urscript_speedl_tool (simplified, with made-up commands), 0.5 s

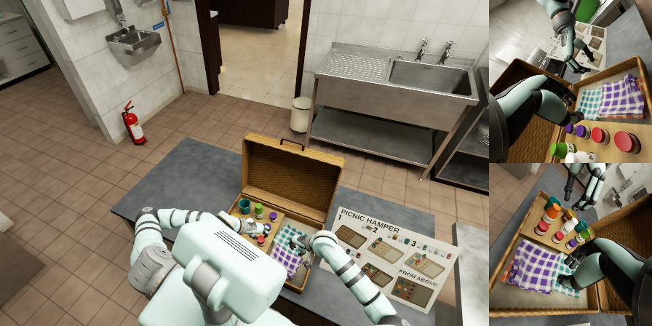R 164 981 493, 0 100 -1, -60 1 80, 22, tips 13 22 104, 18 57 105, 3 57 105. L 22 943 538, 19 97 15, -96 22 -20, 22, tips 13 -22 105, 18 -57 105, 3 -57 105. Base. Camera 1944, -3 70 71, 100 5 0

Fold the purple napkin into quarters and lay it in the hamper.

right: speedl(in_tool([0.048, -0.007, 0.070, -0.01, 0.00, -0.37]), a=5)
right: rq_move(184)
right: set_thumb([0.000, 0.000, 0.000])
right: set_index([0.000, 0.000, 0.000])
right: set_middle([0.000, 0.000, 0.000])
left: speedl(in_tool([0.000, 0.000, 0.000, 0.00, 0.00, 0.00]), a=5)
left: rq_move(185)
left: set_thumb([0.000, 0.000, 0.000])
left: set_index([0.000, 0.000, 0.000])
left: set_middle([0.000, 0.000, 0.000])
set_base([0.000, 0.000, 0.000])
